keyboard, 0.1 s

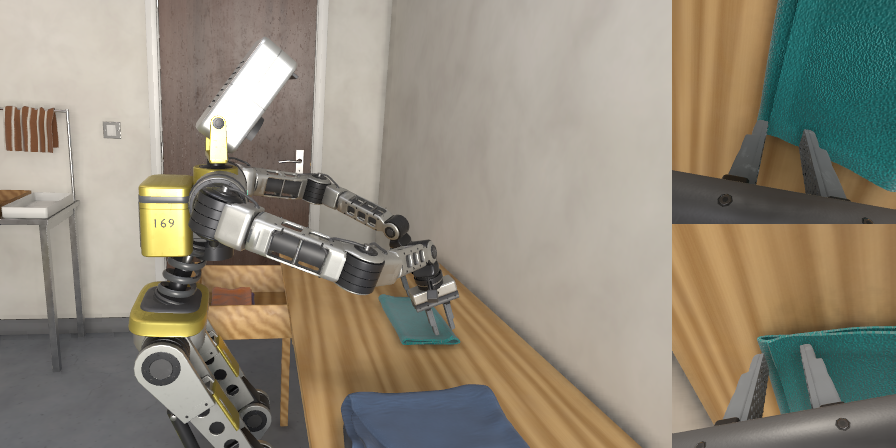R 299 547 1181, 36 93 5, -92 36 -12, 32. L 266 548 1427, 36 93 5, -92 36 -12, 32. Base. Camera 1363, 1 24 97, 100 -5 0

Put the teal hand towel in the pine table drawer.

R> d3 r3 w1 L> d2 r5 l1
